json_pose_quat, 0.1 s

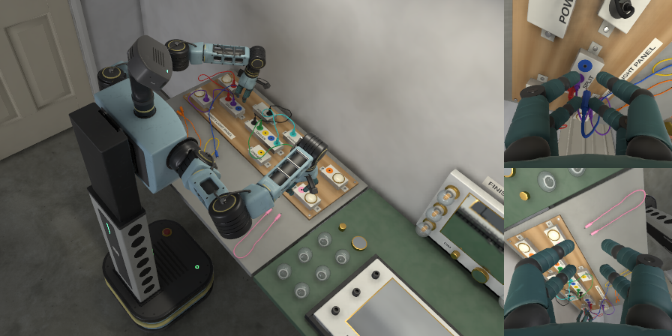R 310 -441 303, 5 12 -99, -92 40 0, 31, tips 19 -24 131, 19 24 131, -19 24 131, -19 -24 131. L 572 110 127, -11 19 -98, -90 -43 2, 18, tips 19 18 131, 19 -17 131, -19 -14 131, -19 8 128. Base. Camera -440 -940 1500, 45 42 -79, 74 -66 7
{"right": {"position": [0.310, -0.441, 0.303], "rotation": [0.055, -0.546, 0.835, 0.038], "gripper": 0.031, "thumb": [0.019, -0.024, 0.131], "index": [0.019, 0.024, 0.131], "middle": [-0.019, 0.024, 0.131], "ring": [-0.019, -0.024, 0.131]}, "left": {"position": [0.572, 0.110, 0.127], "rotation": [0.051, -0.841, 0.530, 0.096], "gripper": 0.018, "thumb": [0.019, 0.018, 0.131], "index": [0.019, -0.017, 0.131], "middle": [-0.019, -0.014, 0.131], "ring": [-0.019, 0.008, 0.128]}, "base": [0.000, 0.000, 0.000]}

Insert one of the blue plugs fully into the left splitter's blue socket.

{"right": {"rotation": [0.056, -0.546, 0.835, 0.039], "middle": [-0.019, 0.024, 0.130]}, "left": {"position": [0.580, 0.107, 0.100], "rotation": [0.072, -0.836, 0.531, 0.115], "gripper": 0.019, "index": [0.019, -0.018, 0.131], "middle": [-0.019, 0.002, 0.123], "ring": [-0.019, -0.008, 0.120]}}
